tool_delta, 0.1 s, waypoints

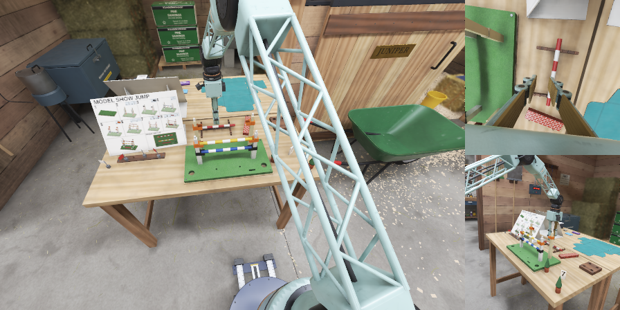R -96 644 857, 1 100 -3, -13 3 99, 34. Base. Camera 754, 0 75 66, 100 0 0

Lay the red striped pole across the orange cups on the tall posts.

R505530525496501500500 B500500500
